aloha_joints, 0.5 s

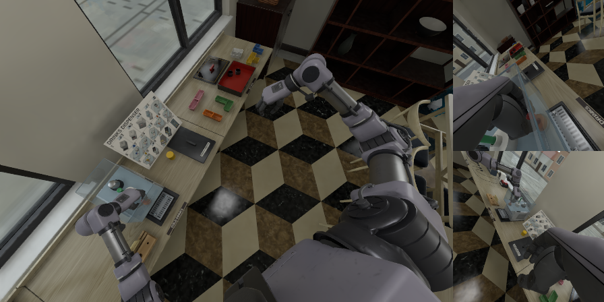R joints 11 63 109 93 -81 -42, 450 -419 452, 0 0 -100, 47 88 0, 30, tips 15 24 124, 22 69 125, 5 69 125, -11 40 66, -27 37 59. L joints 12 14 89 45 -82 -57, 496 268 218, -2 -1 -100, -53 85 0, 10, tips 15 -31 124, 21 -57 126, 5 -55 125, -12 -43 56, -28 -41 50. Torso joints 668. Base. Camera 208 -33 997, 32 -22 -92, -57 -82 0
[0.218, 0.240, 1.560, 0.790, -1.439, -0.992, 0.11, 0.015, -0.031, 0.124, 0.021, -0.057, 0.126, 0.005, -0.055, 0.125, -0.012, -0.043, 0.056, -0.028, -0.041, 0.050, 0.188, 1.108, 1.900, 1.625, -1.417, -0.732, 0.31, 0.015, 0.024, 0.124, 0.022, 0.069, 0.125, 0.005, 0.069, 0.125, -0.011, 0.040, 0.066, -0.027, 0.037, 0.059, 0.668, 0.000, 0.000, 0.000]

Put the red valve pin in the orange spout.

[0.220, 0.232, 1.517, 0.786, -1.410, -1.021, 0.00, 0.017, -0.045, 0.120, 0.020, -0.047, 0.122, 0.005, -0.050, 0.122, -0.012, -0.043, 0.056, -0.028, -0.041, 0.050, 0.188, 1.108, 1.901, 1.625, -1.417, -0.732, 0.31, 0.015, 0.024, 0.124, 0.022, 0.069, 0.125, 0.005, 0.069, 0.125, -0.011, 0.040, 0.066, -0.027, 0.037, 0.059, 0.668, 0.000, 0.000, 0.000]
